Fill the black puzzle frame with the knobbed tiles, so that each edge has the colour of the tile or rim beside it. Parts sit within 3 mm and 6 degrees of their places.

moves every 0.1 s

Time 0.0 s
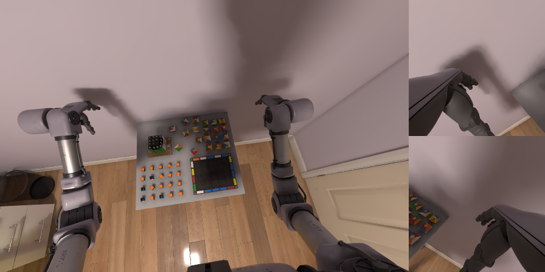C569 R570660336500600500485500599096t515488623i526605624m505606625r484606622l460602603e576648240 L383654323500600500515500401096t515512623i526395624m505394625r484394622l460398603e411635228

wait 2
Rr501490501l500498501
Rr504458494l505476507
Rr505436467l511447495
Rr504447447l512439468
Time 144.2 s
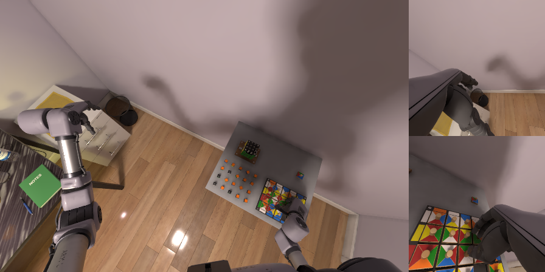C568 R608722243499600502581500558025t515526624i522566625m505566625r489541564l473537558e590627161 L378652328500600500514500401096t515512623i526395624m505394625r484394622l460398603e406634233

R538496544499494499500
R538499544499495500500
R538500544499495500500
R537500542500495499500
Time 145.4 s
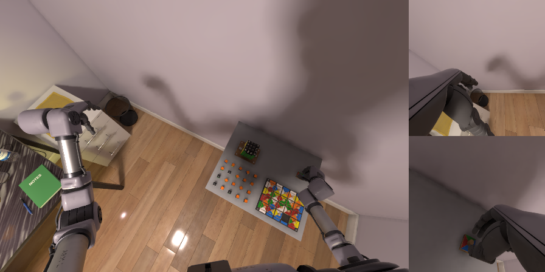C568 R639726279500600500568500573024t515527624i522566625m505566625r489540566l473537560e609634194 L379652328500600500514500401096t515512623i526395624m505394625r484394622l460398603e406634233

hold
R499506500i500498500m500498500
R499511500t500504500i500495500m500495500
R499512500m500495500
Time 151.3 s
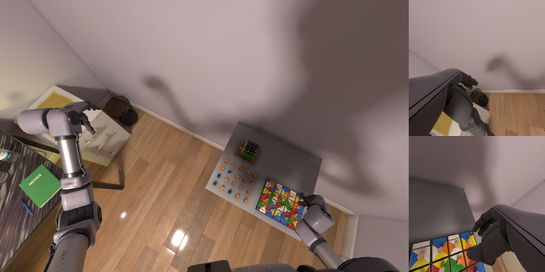C568 R626710248492600503592506539034t515522624i523571625m505571625r489540566l473538559e615615170 L379652328500600500514500401096t515512623i526395624m505394625r484394622l460398603e406634233

R538496553499463502500
R537497552499464502500
R534498544499468501500
R531498538499472500500
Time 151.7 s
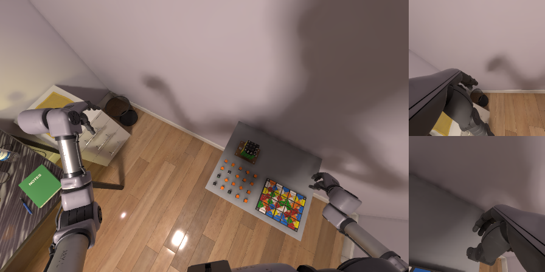C568 R641709270489599496559510580034t515522624i523571625m505571625r489540566l473538559e631606189 L379652328500600500514500401096t515512623i526395624m505394625r484394622l460398603e406634233

R528498531499475499500
R524498525499477499500
R520499517500480499500
R518500512500481499500
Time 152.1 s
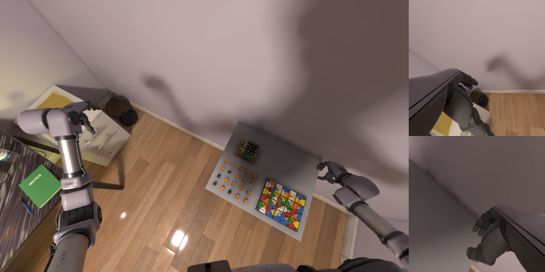C568 R651708280492599491529511595034t515522624i523571625m505571625r489540566l473538559e634606199 L379652328500600500514500401096t515512623i526395624m505394625r484394622l460398603e406634233

R518500511500481498500
R515499507500480498500
R512500498500480499500
R511500492500480499500
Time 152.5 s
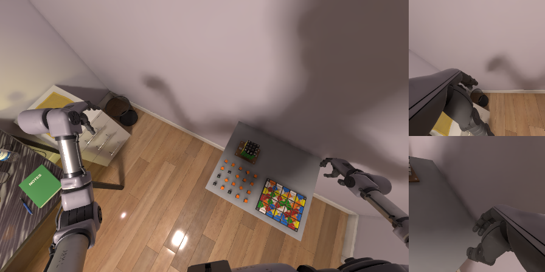C568 R658708283497599490502510600034t515522624i523571625m505571625r489540566l473538559e637603208 L379652328500600500514500401096t515512623i526395624m505394625r484394622l460398603e406634233

R510499490501480499500
R507499485502479500500
R503500473502477500500
R500500463503475500500
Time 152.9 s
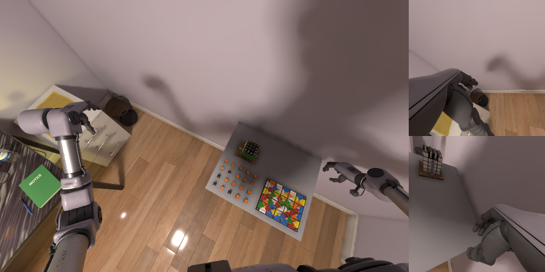C568 R661708276501600493472507596034t515522624i523571625m505571625r489540566l473538559e639598212 L378652328500600500514500401096t515512623i526395624m505394625r484394622l460398603e406634233

R498500458504476501500
R496500458504478502500
R494500462503483502500
R494501469502487502500
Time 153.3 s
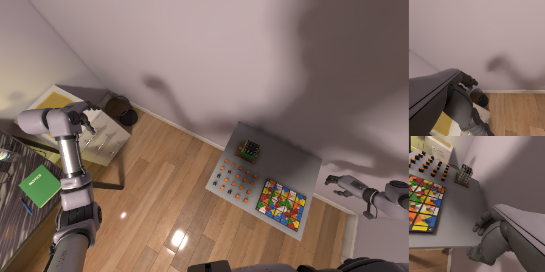C568 R660708260501600499444501583034t515522624i523571625m505571625r489540566l473538559e640595211 L378652328500600500514500401096t515512623i526395624m505394625r484394622l460398603e406634233

R496501479501492501500
R497500490
hold
R500500500
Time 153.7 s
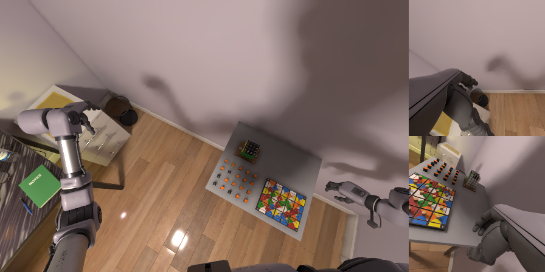C568 R659708254500600500439500579034t515522624i523571625m505571625r489540566l473538559e640594209 L379652328500600500514500401096t515512623i526395624m505394625r484394622l460398603e406634233

hold
hold
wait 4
R499500499
hold
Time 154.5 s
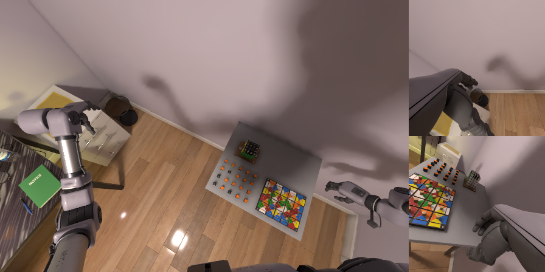C568 R659708254500600500439500579034t515522624i523571625m505571625r489540566l473538559e640594209 L379652328500600500514500401096t515512623i526395624m505394625r484394622l460398603e406634233

hold
hold
hold
hold
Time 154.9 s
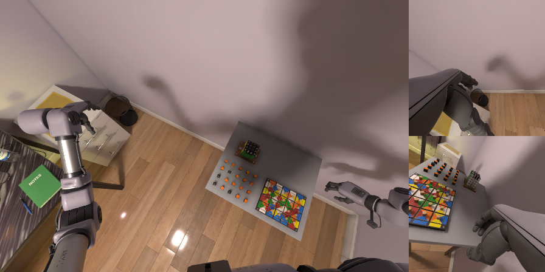C568 R659708254500600500439500579034t515522624i523571625m505571625r489540566l473538559e640594209 L379652328500600500514500401096t515512623i526395624m505394625r484394622l460398603e406634233

hold
hold
hold
hold
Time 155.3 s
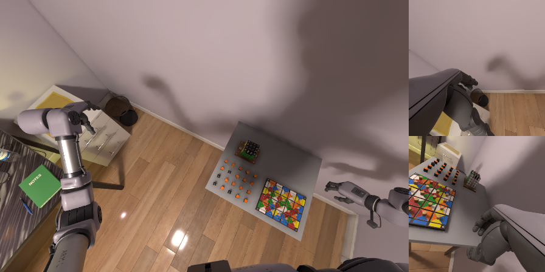C568 R659708254500600500439500579034t515522624i523571625m505571625r489540566l473538559e640594209 L379652328500600500514500401096t515512623i526395624m505394625r484394622l460398603e406634233

done
